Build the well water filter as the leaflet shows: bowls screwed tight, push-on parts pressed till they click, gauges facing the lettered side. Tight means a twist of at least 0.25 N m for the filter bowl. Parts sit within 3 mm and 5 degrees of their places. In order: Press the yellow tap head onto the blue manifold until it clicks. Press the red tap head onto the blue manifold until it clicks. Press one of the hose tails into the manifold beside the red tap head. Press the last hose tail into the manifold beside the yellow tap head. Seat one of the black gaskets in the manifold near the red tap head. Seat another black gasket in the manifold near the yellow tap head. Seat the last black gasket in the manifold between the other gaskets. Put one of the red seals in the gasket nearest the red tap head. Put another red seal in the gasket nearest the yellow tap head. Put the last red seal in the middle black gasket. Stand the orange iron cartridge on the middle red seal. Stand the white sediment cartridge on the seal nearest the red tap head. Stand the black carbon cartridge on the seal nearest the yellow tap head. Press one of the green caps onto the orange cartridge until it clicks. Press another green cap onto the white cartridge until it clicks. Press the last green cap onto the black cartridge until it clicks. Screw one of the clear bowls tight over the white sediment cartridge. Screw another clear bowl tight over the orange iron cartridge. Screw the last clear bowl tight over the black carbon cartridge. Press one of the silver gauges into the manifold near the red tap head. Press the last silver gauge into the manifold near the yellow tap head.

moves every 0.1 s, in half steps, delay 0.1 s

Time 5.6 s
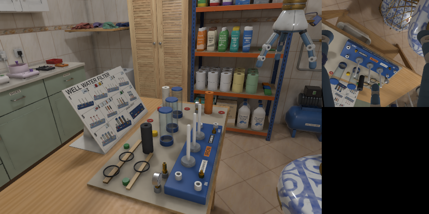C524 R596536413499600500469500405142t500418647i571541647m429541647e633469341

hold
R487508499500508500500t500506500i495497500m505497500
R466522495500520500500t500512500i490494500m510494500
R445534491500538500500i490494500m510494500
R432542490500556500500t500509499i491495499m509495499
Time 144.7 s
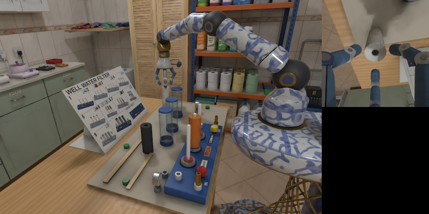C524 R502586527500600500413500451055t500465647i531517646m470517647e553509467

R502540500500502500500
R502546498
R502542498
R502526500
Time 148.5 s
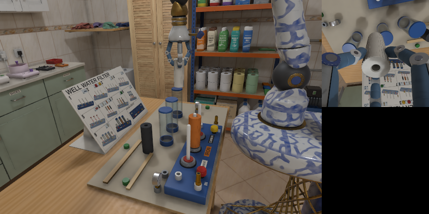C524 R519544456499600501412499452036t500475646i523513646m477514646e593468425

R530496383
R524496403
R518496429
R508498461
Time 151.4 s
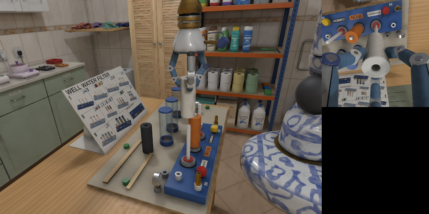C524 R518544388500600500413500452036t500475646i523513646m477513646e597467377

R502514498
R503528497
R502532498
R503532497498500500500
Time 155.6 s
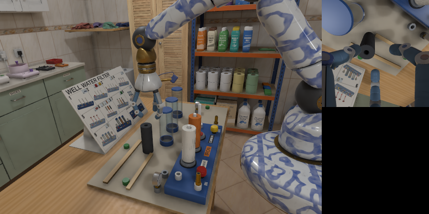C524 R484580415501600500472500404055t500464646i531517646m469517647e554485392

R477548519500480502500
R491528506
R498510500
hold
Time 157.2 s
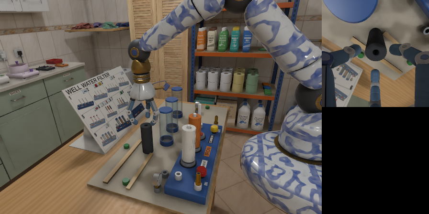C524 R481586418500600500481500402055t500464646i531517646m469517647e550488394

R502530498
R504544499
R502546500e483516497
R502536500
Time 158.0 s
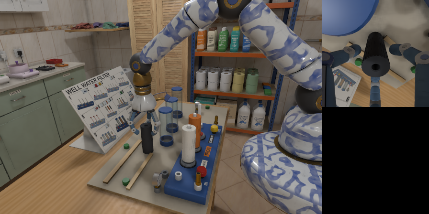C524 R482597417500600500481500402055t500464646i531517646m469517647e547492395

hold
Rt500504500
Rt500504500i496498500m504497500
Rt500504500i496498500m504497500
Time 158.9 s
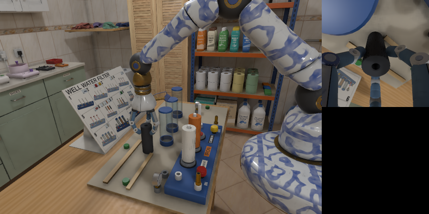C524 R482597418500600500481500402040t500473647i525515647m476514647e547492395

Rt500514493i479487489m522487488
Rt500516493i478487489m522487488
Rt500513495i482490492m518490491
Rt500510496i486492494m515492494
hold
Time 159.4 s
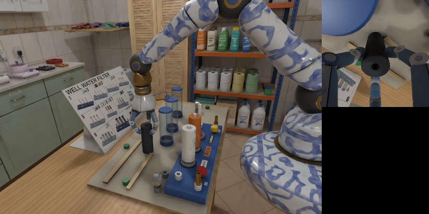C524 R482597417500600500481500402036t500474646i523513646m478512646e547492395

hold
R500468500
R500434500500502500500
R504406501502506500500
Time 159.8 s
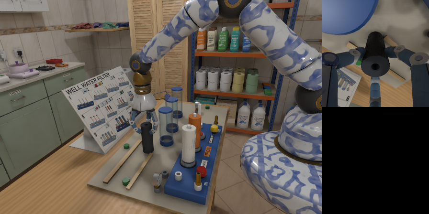C524 R482592417500600500481500402037t500474646i523513646m478512646e549489394

R507390503500510500500t500511496i485492494m516491493
R511382502500514498500t500513495i483491492m518490491
R517380504500514498500t500515494i481489491m521489490
R524384507500514498500t500516493i480489490m522489489
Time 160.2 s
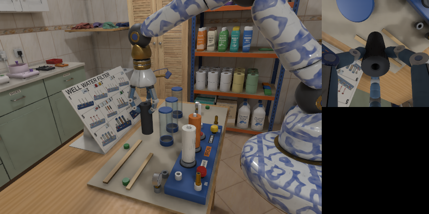C524 R484568418500600500473500404036t500474646i523513646m478512646e558482391

R535388509500514498500
R547404510500514500500
R560424512500512500500
R570450514500510498500
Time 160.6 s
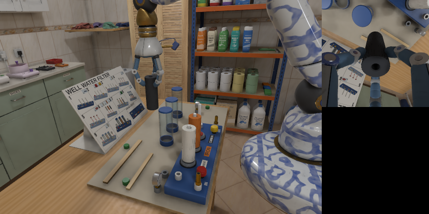C524 R492546420499600501463500407036t500474646i523513646m478513646e569475389

R577472516500510498500
R590496520500512498500
R603514521500512498500
R607520520500512498500
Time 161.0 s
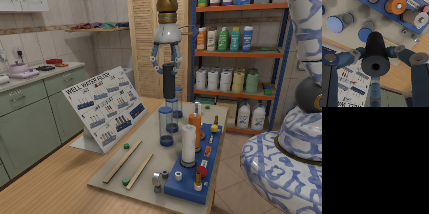C524 R511542423499600500455500411036t500474646i523513646m478513646e584470385

R603522521500512498500
R585518517500508498500
R562512511500504498500
R532508507
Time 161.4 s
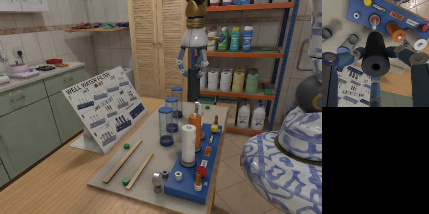C524 R531546427499600500449500414036t500474646i523513646m478513646e597467381

R509502502
hold
hold
R502514500
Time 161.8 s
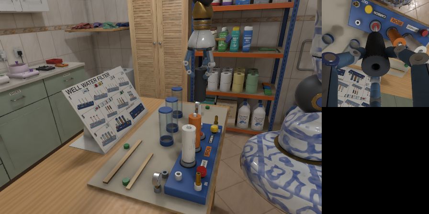C524 R534547427500600500449500414036t500474646i523513646m478513646e597467381

R502528500498500498500
R502532500
R500534500
R502550500
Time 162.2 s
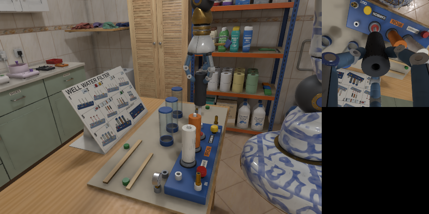C524 R534553427501600499449500414036t500474646i523513646m478513646e595468382

R500568500
R500578500
R502580500
R502578500
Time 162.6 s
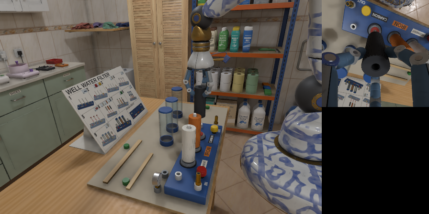C524 R534569427501600499449500414036t500474646i523513646m478513646e589469385

R502572500
R502554500t500515494m521488490
R502534500
R500514500
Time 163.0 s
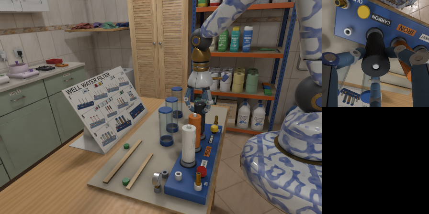C524 R534583427501600499449499414036t500474646i523513646m478513646e583471389

R500502500
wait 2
R500500500t500512496i484491493m516491493
Rt500504499i494497498m506497498
Rt500499500i501500500m499500500
Rt500499500i501501500m499501500
Rt500498500i501501500m499501500
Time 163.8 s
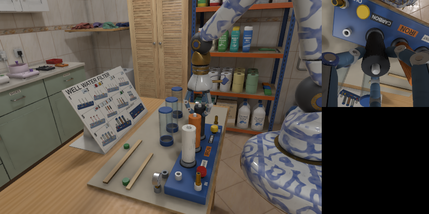C524 R534584427501600499449500414041t500472646i525514646m476514647e583471389

Rt500498500i502501500m499501500
Rt500495500i504502500m494503500
Rt500495500i505503500m494504500
Ri503502500m495503500
hold
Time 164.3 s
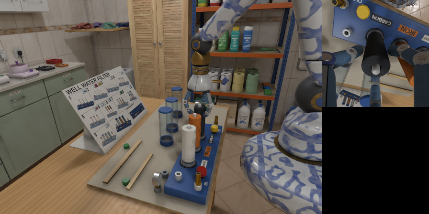C524 R534584427501600499449500414051t500467646i529517646m471517647e583471389

Ri501500500
Rt500499500
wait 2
R500470500
R498440500t500502500i498499500m503499500
R492432500500502500500t500507500i496498500m504498500
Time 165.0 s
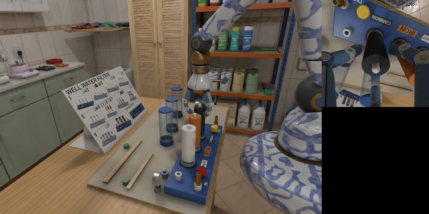C524 R534580427501600499449500414053t500466646i530517646m470517647e586469387

R477440499500504500500t500504500m504497500
R454456497500506500500t500504500i496498500m504497500
R432472498500508500500t500504500i496498500m504497500
R407492497500510500500m504498500
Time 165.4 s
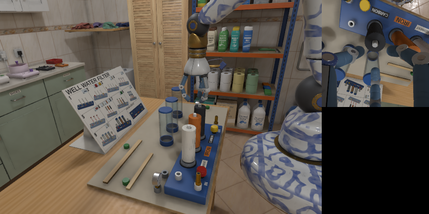C524 R524567427500600500445500416042t500472646i525514646m475514647e584470386

R391508497500512500500t500501500i499499500m502499499
R382524494500512500500t500506498i491495497m509495496e406538518
R382534494500512502500t500501500i499500500m502499500
R384542494500514502500t500506498i492496497m508495497
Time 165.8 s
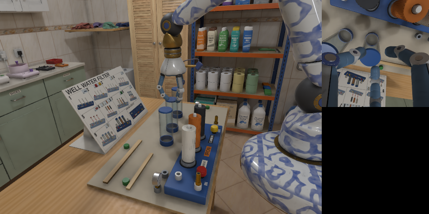C524 R503570426502600499439500421031t500476645i521512645m480511645e565478391

R386548494500514502500t500498502i502501502m497502502
R390556495501514504500t500498501
R395564496501514504500i504502502m495503502
R405574498501514504500
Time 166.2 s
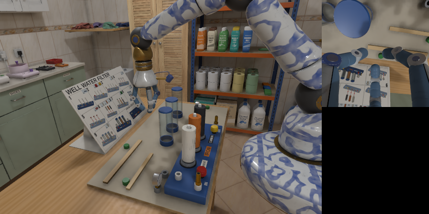C524 R476583425502600499430500429033t500475646i521512647m479512646e545494395

R414586498501512504500
R432596498501512504500
R453602498503512503500
R473588500
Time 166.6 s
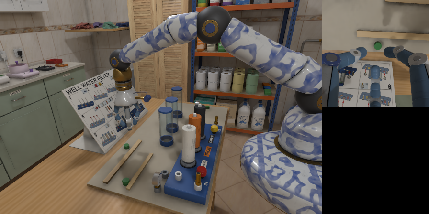C524 R461600424501600499424500435035t500475646i522513647m478512646e531513397

R488566501500504502500
R496536501
hold
hold
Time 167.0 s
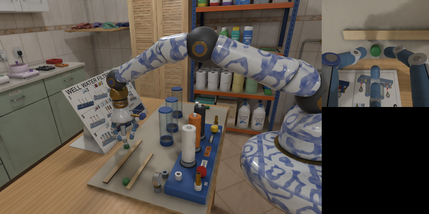C524 R459612424501600500422500437035t500475646i522513647m478512646e529519398

hold
R498512502500500502500
R498526500500498502500
R500532500
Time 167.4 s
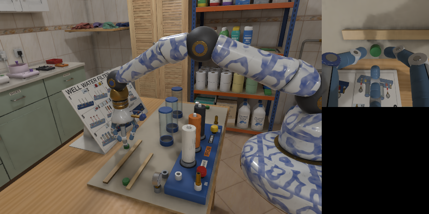C524 R458614424500600500422500437035t500475646i522513647m478512646e528520398

R500528500
R500516500
hold
hold
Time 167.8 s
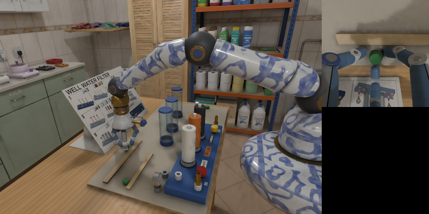C524 R458618424499600500423499437035t500475646i522513647m478512646e528522398

Rt500502500i498499500m502499500
Rt500505500i496498500m504498500
hold
Rt500505500i496497500m504498500
Rt500505500i496497500m504498500
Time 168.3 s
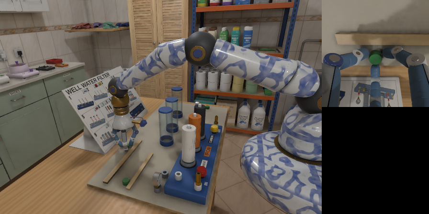C524 R458618424499600500423499437027t500480646i519511647m482511646e528522398

Ri496497500m504498500
Rt500505500i495497500m504498500
Rt500499500i499499499m502499500
Rt500505498i492495496m507496497
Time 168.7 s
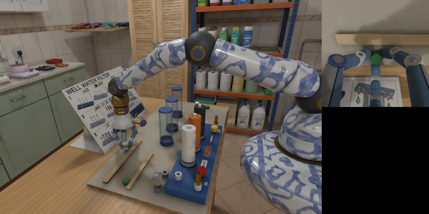C524 R458618424499600500423499437022t500483647i518510648m484509647e528522398

Rt500511494i485491491m514492492
Rt500516492i480489488m518489488
hold
Ri482489490m517490490
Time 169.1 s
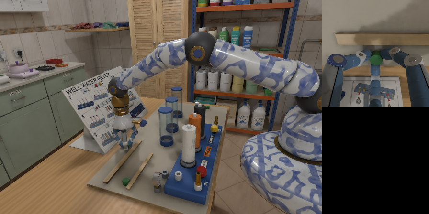C524 R458618424499600500423499437018t500484646i516509646m486508645e528522398

hold
hold
R502470500
R506436499
R520410496
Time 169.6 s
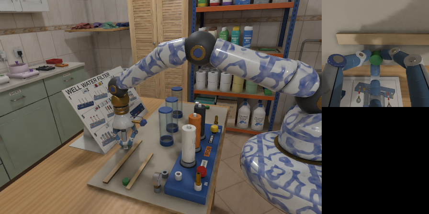C524 R459612424499600500423499437018t500484646i516509646m486508646e529518398

R533398493e536420478
R552398487
R568404483
R582416481
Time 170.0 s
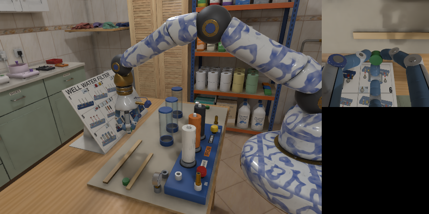C524 R467593422498600500423499437018t500484646i516509646m486508646e540498393

R590426479
R595436478
R603442476
R607448475
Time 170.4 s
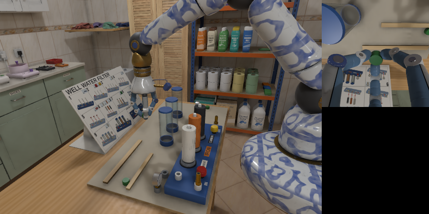C524 R487578417498600500423499437018t500484646i516509646m486508646e559480387

R607452475i483488490m517491490
R607458473
R607466473
R595480478499502496500
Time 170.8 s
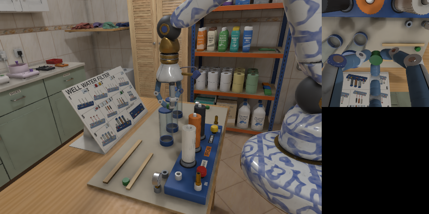C524 R511568411498600500423499437018t500484646i516509646m486508646e582470382

R578496481
R550514487
R527522494
R510516498
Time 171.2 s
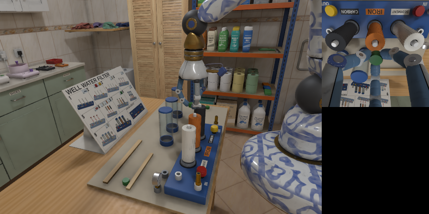C524 R525569408499600500422499437018t500484646i516509646m486508645e591468380

R504506499
hold
hold
R500506500504500499500
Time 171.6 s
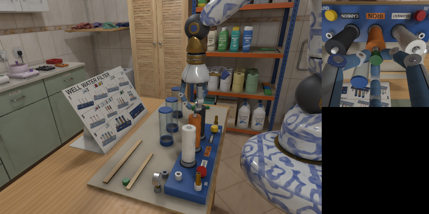C524 R526570408500600500422500437018t500484646i516509646m486508646e591468380

R500512500507500496500
R500514500507500496500
R498514500505500497500t500515492i484489491m516491491
R500514500504500499500
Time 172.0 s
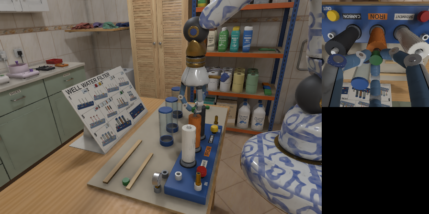C524 R526573408502600504422504437018t500484646i516509646m486508646e589468380

R500514500
hold
R500502500
hold
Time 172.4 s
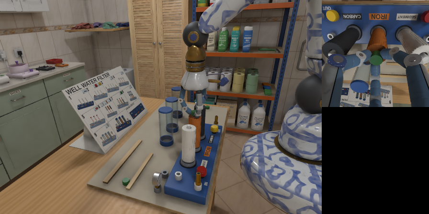C524 R526575408502600506422505437018t500484646i516509646m486508646e588468380

hold
Rt500508497i491494496m508495496
Rt500499500i499500500m501500500
Ri501500500m499500500
Rt500499500i501501500m499501500
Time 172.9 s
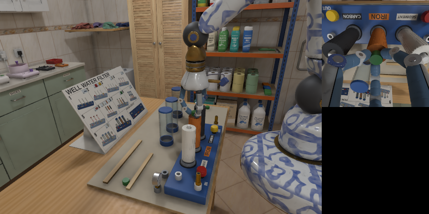C524 R526575408502600506422505437021t500482646i518510647m485509646e588468380

Rt500499499i501501499m498501499
Rt500498499i502501499
Rt500494500i504502500m495502500
Rm496502501
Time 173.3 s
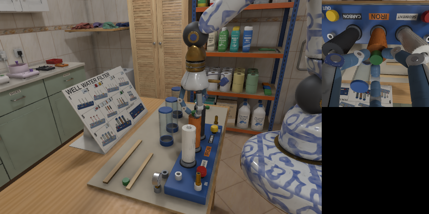C524 R526575408502600506422505437026t500480646i520511646m483510645e588468380

Ri502501501m496502501
hold
R500492500496500501500t500502500i497499499m503499499
R500480500491500504500t500511496i486492494m513492494
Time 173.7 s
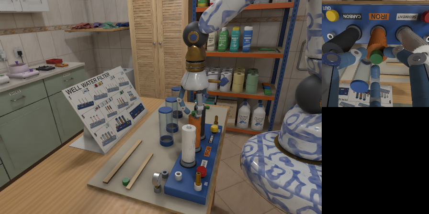C524 R526574408501600504422503437030t500477646i520512646m481511646e588468380

R500480500491500504500t500502499i496498498m503498499
R500490500t500510496i486492494m512493494
Rt500495502i506504503m493504503
Rm494504503
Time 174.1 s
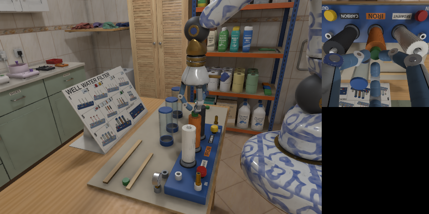C524 R526572408500600500422500437011t500484643i511506643m489506642e590468380

Rt500498503i504502504m497502504
Rt500506502i499499502m501500502
Rt500506501
Rt500505500i496498500m504498500
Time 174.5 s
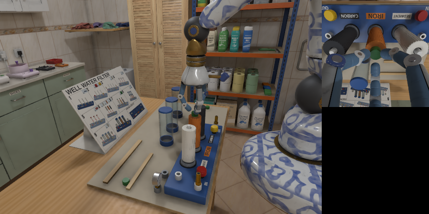C524 R526572408500600500422500437018t500484647i515509647m485509647e590468380

Rt500503500i496498500m504497500
Rt500507497i491495496m508495496
Rt500501500i498499500m501499500
Rm500500501
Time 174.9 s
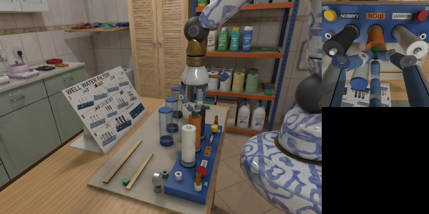C524 R526572408500600500422500437006t500489646i509505645m490505645e590468380

R500502500t500498501
R502508500
R502514500
R500518502
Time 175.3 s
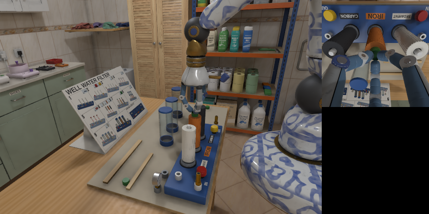C524 R526573407499600500422500437009t500488646i510506646m488506647e590468380

R500520502
R500520502m501500500
R500512502
R500498502m503499498
